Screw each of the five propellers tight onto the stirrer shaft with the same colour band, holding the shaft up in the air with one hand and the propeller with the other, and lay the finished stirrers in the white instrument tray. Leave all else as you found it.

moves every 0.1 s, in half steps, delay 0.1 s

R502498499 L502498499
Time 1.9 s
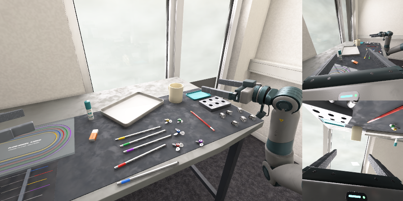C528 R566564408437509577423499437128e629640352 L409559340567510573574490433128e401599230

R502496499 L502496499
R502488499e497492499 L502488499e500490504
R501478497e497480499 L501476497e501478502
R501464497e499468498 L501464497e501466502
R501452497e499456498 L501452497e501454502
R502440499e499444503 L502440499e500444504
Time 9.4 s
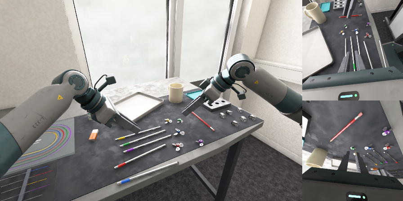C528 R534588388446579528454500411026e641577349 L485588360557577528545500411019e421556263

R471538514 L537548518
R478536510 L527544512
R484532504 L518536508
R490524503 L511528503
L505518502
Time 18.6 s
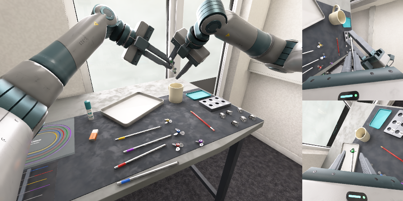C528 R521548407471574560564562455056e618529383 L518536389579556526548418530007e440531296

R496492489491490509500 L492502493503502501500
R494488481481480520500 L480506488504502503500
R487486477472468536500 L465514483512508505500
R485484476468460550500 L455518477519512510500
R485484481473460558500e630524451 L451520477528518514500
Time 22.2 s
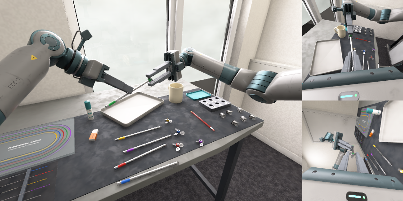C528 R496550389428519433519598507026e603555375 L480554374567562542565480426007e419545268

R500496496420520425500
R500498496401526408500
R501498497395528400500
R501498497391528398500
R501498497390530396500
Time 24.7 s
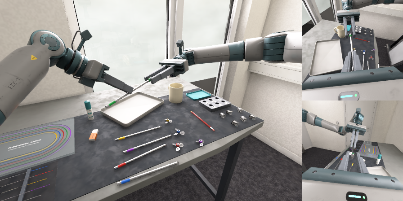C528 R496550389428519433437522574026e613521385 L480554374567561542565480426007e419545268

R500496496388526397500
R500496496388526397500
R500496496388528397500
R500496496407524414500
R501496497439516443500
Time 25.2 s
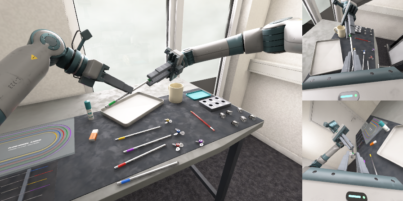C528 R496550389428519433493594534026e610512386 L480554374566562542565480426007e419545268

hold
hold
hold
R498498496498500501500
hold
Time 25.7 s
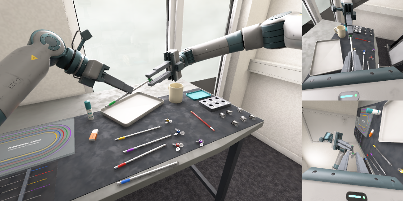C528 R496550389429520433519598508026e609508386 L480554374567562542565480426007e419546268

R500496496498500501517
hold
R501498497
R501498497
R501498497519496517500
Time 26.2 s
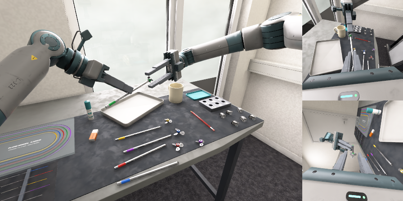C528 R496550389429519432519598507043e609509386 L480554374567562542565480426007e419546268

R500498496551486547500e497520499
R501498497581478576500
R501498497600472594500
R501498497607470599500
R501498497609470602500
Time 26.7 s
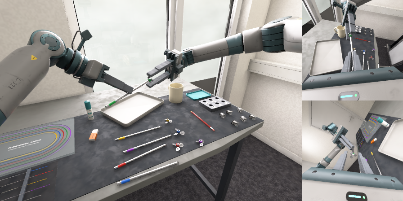C528 R496550389429519432486591540043e610513386 L480554374567562542565480426007e419546268

R501498497610470604500e497542495
R501498497610470604500
R501498497610470604500
R501500497612470603500
R499500498610470604500
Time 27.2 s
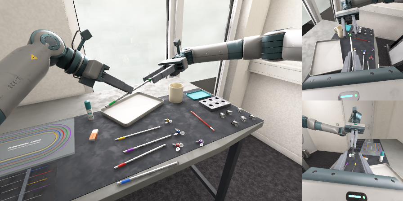C528 R496550389430520432433513573043e611520385 L480554374567561542565480426007e419545268

R499498498610470604500
R500498496610470604500e496542493
R500498496610470604500
R500498496610470604500
R499498498610470604500
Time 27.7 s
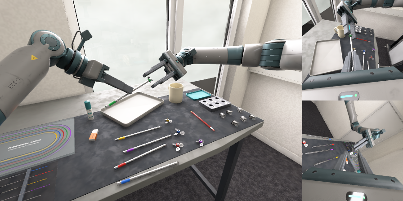C528 R496551389429520432446423533043e612529383 L480554374567562542565480426007e419545268

R499498498610470604500e491538491
R499498498610470604500
R501496497610470604500
R500498496610470604500
R500496496610470604500
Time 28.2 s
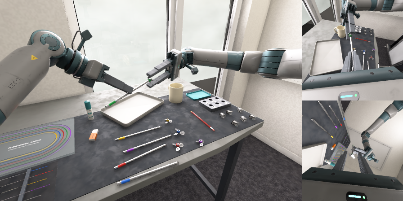C528 R496551389429520433512409460043e611536382 L480554374567562542565480426007e419545268

R500498496612470603500
R501498497612470603500
R499498498612470603500
R499498498610468604500e474534487
R501498497610468604500
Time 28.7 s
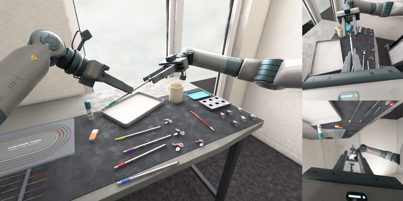C528 R496550389428520434565487425043e610545379 L480554374567562542565480426007e419545268

R500498496610468604500
R500496496610470604500
R500498496612470603500
R500496496612470603500
R501498497594474587500
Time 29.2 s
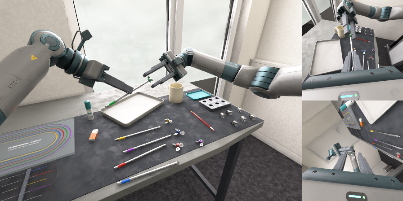C528 R495550389428519433553578465043e606552376 L480554374567562542565480426007e419545268

R501498497561482557500
R501500497
hold
hold
hold
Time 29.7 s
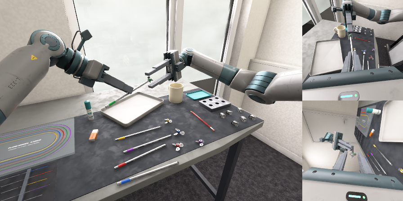C528 R496550389429519432519598507043e603555375 L480554374567562542565480426007e419545268

hold
R501496497500500500477
hold
hold
hold
R501498497481506483500
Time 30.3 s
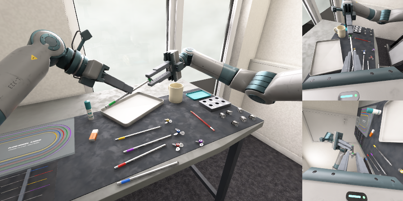C528 R496550389429519432519598507026e602555375 L480554374567561542565480426007e419545268

R499498498452514454500
R498498496420522425500e512472514
R500496496401526408500
R501498497392528400500
R501498497391528398500
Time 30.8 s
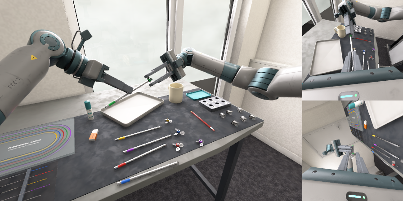C528 R495550389429519433552578466026e605552376 L480554374567562542565480426007e419545268

R501498497390528396500
R501498497390528396500
R500498496390528396500
R500498496390528396500
R500498496390528396500e506458515
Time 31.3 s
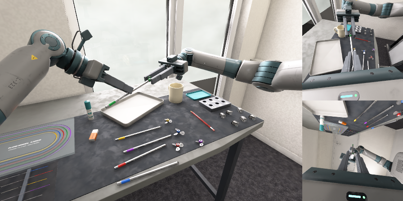C528 R495550389429518432567488426026e608546379 L480554374567562542565480427007e419545268

R500498496390528396500
R500498496389528394500
R501498497389528394500
R501496497390528396500
R500496496390530396500
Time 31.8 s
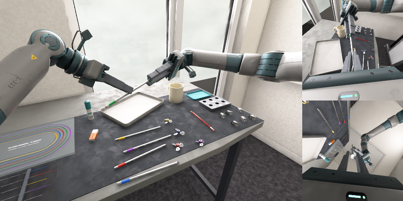C528 R495550389429518432515409460026e611538381 L480554374567562542565480426007e419545268

R500496496390530396500
R500498496390530396500
R500498496390528396500e494458510
R500498496390528396500
R501496497390528396500
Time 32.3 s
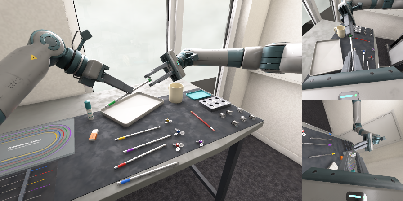C528 R495550389429518432448421534026e612531383 L480554374567562542565480426007e419545268

R501498497390528396500
R501498497390528396500
R500498496389528394500
R500498496389528394500e482456508
R500498496390528396500
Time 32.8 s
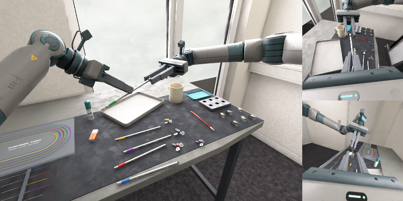C528 R495550389428518433434512574026e612523385 L480554374567561542565480427007e419545268

R500498496390528396500
R500498496388526397500
R500496496388526397500
R500496496388528397500e470456507
R500496496407524414500
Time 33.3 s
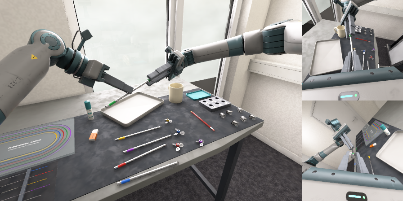C528 R495551389428519433486590540026e611514386 L480554374566562542565480426007e419545268

R501496497439516443500
hold
hold
hold
hold
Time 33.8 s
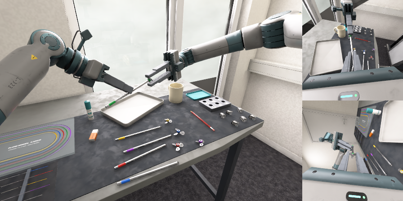C528 R495550389429519433519598508026e609508386 L480554374567562542565480426007e419545268

hold
R500496496499500503517
hold
hold
R501498497500500500500
R501498497518494515500
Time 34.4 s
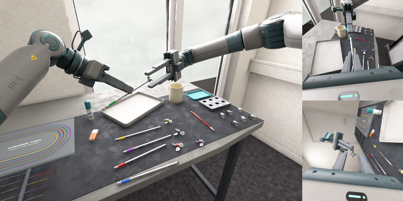C528 R495550388428518433518598507043e609508386 L480554374567562542565480426007e419545268

R501498497550486545500
R500498496580478575500
R501500497600474594500
R501498497608472600500
R501498497609472602500
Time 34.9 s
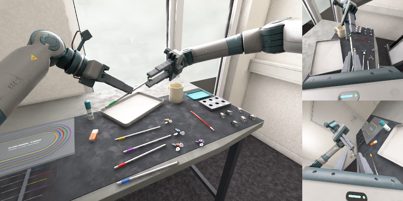C528 R495550388429519432479586546043e610512386 L480554374567562542565480426007e419545268

R501498497610470604500
R501498497610470604500e497540495
R501498497612470603500
R501498497612470603500
R501498497612470603500
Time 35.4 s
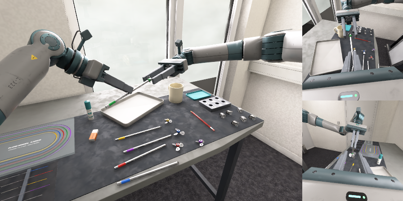C528 R495550388429519432431503572043e611521385 L480554374567562542565480426007e419545268

R501500497610470604500
R499498498610470604500
R499498498610470604500
R499498498610470604500
R501498497610470604500e491540491
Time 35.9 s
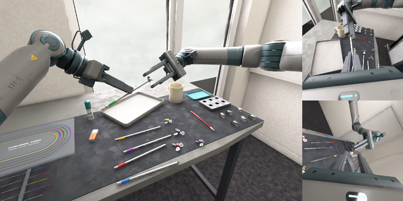C528 R495550389429520432451417526043e612529383 L480554374567562542565480426007e419545268

R501498497610470604500
R500498496610470604500
R500498496610470604500
R500498496610470604500
R501498497610470604500
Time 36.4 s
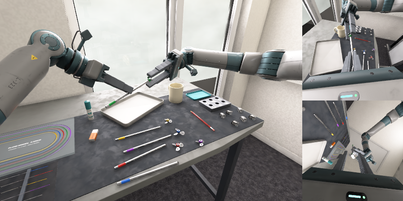C528 R495551389429520433520414453043e611537381 L480554374567562542565480426007e419545268

R501496497610470604500e483536489
R499496498610470604500
R499496498610470604500
R501498497612470603500
R501498497612470603500
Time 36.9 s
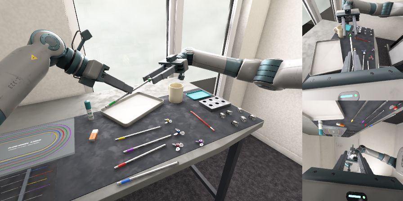C528 R495550389428519433568497427043e609544379 L480554374567562542565480426007e419545268

R500498496612470603500
R500498496610470604500
R500498496610470604500e471530489
R501498497610470604500
R501498497594474587500
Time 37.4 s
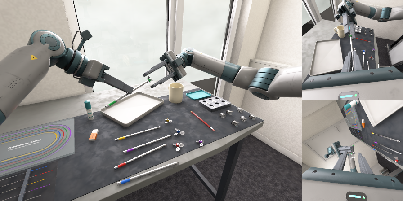C528 R496550389428519433548583472043e605552376 L480554374567562542565480426007e419545268

R501498497561482557500
hold
hold
R498496496504500503500
hold
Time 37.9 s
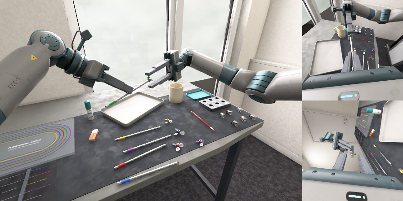C528 R496550389429518432519598507043e603555375 L480554374567562542565480426007e419545268

hold
R501498497
R501498497500500500477
hold
hold
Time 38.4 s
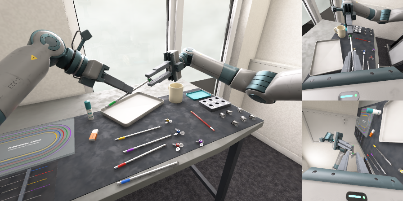C528 R495550389429519433519598507027e603555375 L480554374567562542565480426007e419545268

hold
R501498497483504482500
R501498497452512454500
R501498497420520425500
R501498497400526406500
R501498497394528399500
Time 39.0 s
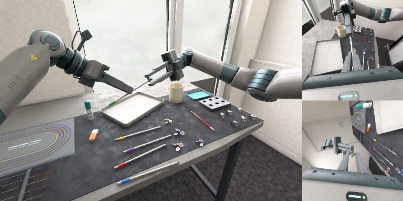C528 R495550389429519432542589480026e604553376 L480554374566562542565480426007e419545268

R501498497391528398500
R500498496390528396500e513462516
R500498496390528396500
R501498497390528396500
R500498496390528396500
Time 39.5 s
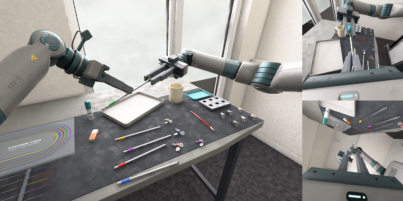C528 R495550389429518432570509429026e607547378 L480554374567562542565480427007e419545268

R502498495389528394500
R500498496389528394500
R500498496390528396500
R501496497390528396500e501458513
R501496497388528397500
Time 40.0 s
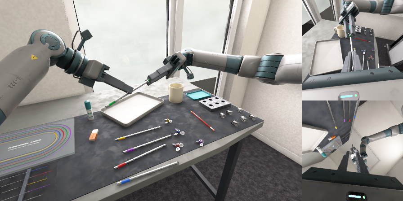C528 R495550389429519432528420448026e610540381 L480554374567562542565480426007e419545268

R501496497388528397500
R501498497390528396500
R500498496390528396500
R500498496390528396500
R500496496390528396500e496456509
